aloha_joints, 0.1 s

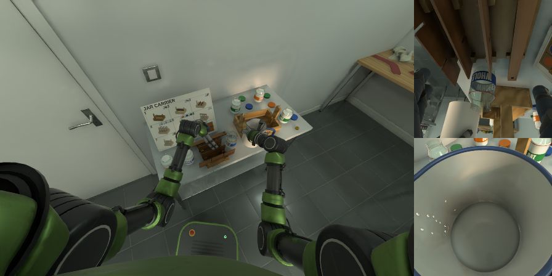R joints 3 2 110 37 -66 79, 640 -206 169, 72 -15 -68, -20 -98 0, 92, tips 0 -55 145, 12 54 147, -12 56 147. L joints -12 11 98 4 -61 -137, 614 32 128, 13 -53 -84, 95 31 -5, 126, tips 0 75 145, 12 -74 147, -12 -74 147. Torso joints 704. Base. Head 6 55. Camera 106 6 858, 56 6 -82, 10 -99 0
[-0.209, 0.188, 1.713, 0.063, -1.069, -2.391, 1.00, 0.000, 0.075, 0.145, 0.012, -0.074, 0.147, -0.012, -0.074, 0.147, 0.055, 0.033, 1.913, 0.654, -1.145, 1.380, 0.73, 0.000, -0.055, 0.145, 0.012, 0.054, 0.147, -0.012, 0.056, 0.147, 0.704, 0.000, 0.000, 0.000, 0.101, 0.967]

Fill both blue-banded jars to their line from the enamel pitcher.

[-0.208, 0.187, 1.715, 0.063, -1.068, -2.391, 1.00, 0.000, 0.075, 0.145, 0.012, -0.074, 0.147, -0.012, -0.074, 0.147, 0.004, 0.038, 1.926, 0.524, -1.169, 1.414, 0.62, 0.000, -0.014, 0.139, 0.012, 0.023, 0.145, -0.012, 0.022, 0.144, 0.704, 0.000, 0.000, 0.000, 0.101, 0.967]
